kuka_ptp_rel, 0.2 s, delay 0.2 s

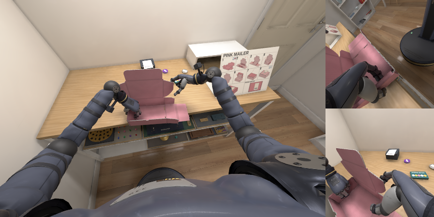R joints 29 32 -15 95 75 -71 24, 565 -151 959, -20 72 -67, 97 22 -5, 64, tips 15 8 124, 24 87 125, 7 87 125, -10 40 66, -21 39 60. L joints 43 23 -45 85 63 -93 -62, 513 116 830, 7 27 -96, 21 94 27, 25, tips 16 -27 124, 24 -68 125, 7 -67 124, -10 -41 62, -21 -40 56. Torso joints 711. Base. Head -10 55. Camera 121 -13 1412, 57 -10 -81, -18 -98 0

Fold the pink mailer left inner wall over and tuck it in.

R: PTP_REL {A1 -0.04, A2 0.03, A3 0.03, A4 0.08, A5 0.01, A6 0.00, A7 0.02}
R: GRIP(63.7)
L: PTP_REL {A1 -0.70, A2 0.45, A3 1.38, A4 -0.31, A5 1.92, A6 0.66, A7 -1.36}
L: GRIP(7.6)
L: SET_thumb({thumb_x 0.0, thumb_y -1.1, thumb_z -0.5})
L: SET_index({index_x -0.3, index_y 1.4, index_z -0.4})
L: SET_middle({middle_x -0.4, middle_y 1.0, middle_z -0.6})
